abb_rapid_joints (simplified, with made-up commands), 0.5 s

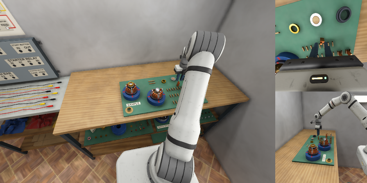R joints 29 42 84 0 55 -23, 599 -296 86, -1 0 -100, -9 -100 0, 20. Torso joints 451. Base. Camera 1 137 680, 66 -11 -74, -17 -99 0
MoveAbsJ [28.7,41.5,84.2,-0.3,54.5,-23.1], v10, fine, tool0;
g_MoveTo 19.9;
Set_torso [450.6];
Set_base [0.0,0.0,0.0];

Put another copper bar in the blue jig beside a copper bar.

MoveAbsJ [28.8,43.1,84.4,0.2,52.9,-23.5], v40, fine, tool0;
g_MoveTo 14.9;
Set_base [0.2,0.0,0.0];
